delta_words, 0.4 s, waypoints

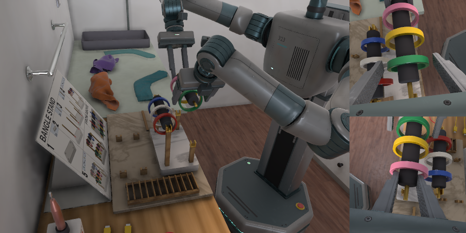R 37 409 866, 14 80 -58, -97 0 -24, 35. L 70 421 737, -14 80 58, 97 0 23, 98. Base. Camera 682, 2 56 83, 100 -4 0

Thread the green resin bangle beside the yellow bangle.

R up 1 tipaway 0 close 35 L right 7 up 29 near 29 tipaway 0
